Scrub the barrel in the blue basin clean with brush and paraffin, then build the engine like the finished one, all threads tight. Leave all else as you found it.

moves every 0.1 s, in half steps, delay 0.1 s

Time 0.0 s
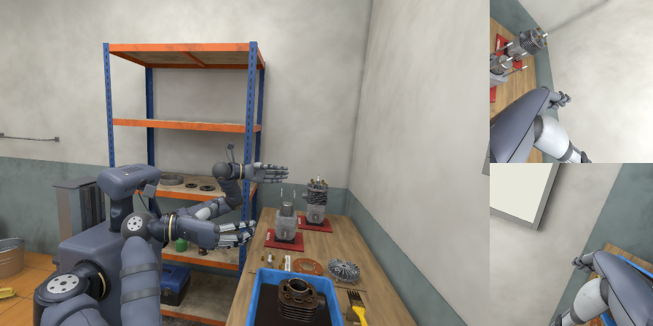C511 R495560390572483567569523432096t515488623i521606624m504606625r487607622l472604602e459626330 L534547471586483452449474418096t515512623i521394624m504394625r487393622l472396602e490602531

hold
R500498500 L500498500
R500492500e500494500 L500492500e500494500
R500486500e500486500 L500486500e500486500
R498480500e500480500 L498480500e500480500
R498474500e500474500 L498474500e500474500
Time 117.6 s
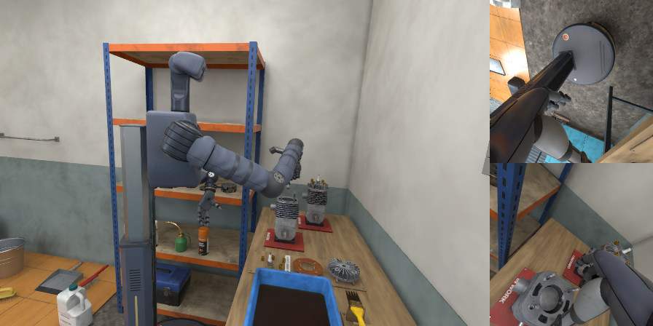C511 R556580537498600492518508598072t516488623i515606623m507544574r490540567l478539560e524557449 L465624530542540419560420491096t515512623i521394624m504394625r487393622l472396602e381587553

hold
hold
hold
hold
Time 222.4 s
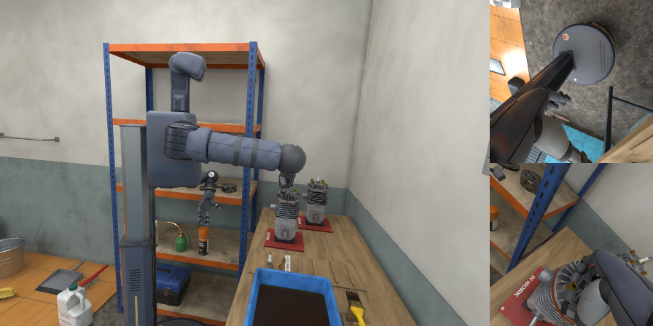C511 R548589528500600500507500600003t518533606i518559607m506543570r490540562l479539556e534530427 L465623530542540419560420491096t515512623i521394624m504394625r487393622l472396602e381587553

R498502500500570500500i501496498m500500497r500500497l500500498
R498502500500570500500t500504498i501495498m500500497r500501497l500501498
R498500500500578500500i501495498m500500497l500501498
R498500500500590500500t501505497m500500497r500501498l500501498
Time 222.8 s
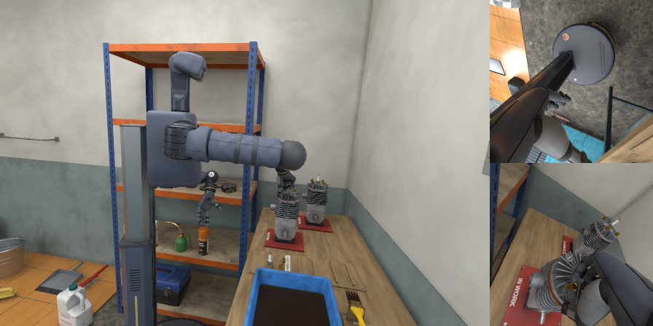C511 R548589528500600500551500586003t517533606i518559607m506543567r490540559l479540554e534527427 L465624530542540419560420491096t515512623i521394624m504394625r487393622l472396602e381587553

R498500500498600498500m500501498
R498500500498606498500t501505498i501495497r500501499l500501499
R498500502500608500500t500504498m500501499l500501499e488516593
R498500502500610500500
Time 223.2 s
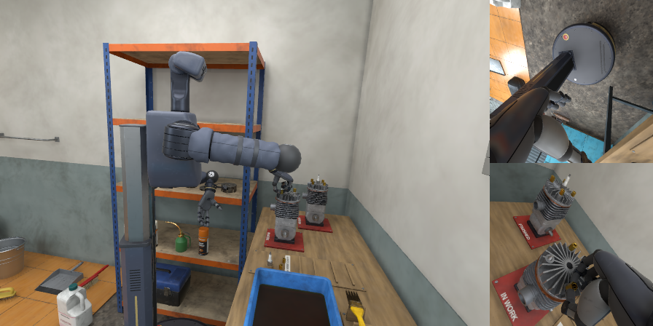C511 R548589528500600501598500521003t518534606i518559607m506544564r490541557l478541552e533532439 L465623529542540419560420491096t515512623i521394624m504394625r487393622l472396602e381587553

R498500502498586500500t500502499i500498499
R498500500496542500500t501500500i500500501l500499501
R498500500498488500500t501498500i500502500m500500501
R500500498498434500500t501496501i500503500e516480447
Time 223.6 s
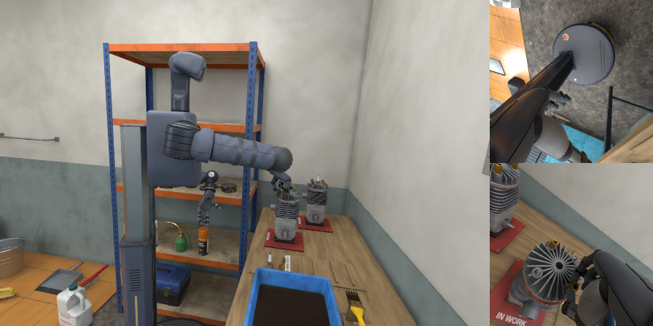C511 R547589528501600501596499474003t518534606i518559608m506545563r490542557l478541552e530535454 L465624530542540419560420492096t515512623i521394624m504394625r487393622l472396602e381587553

R502500496498402500500t500496500i500503499
R502500496498392502500t500498500i500503500m500499502r500499501l501500501e516478407
R500500500500392502500m500499505r500499504l501499504
R500500502500394500500i499502500m500500506e505482422
